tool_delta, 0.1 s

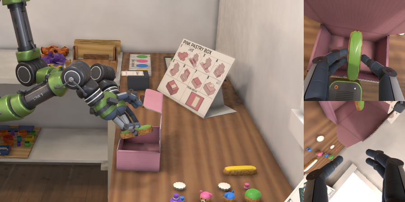R -32 581 1398, 79 42 44, -3 -70 72, 53, tips 0 -36 146, 12 35 147, -12 35 147. L -40 716 1579, 55 84 3, 3 1 -100, 28, tips 0 23 145, 12 -22 147, -12 -23 146. Base. Camera 1690, 1 36 93, 100 -3 0

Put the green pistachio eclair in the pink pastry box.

R500500500500500500501t500500500i500500500m500500500 L504530501494502507485t500495499i500504499m500504499 B500500500
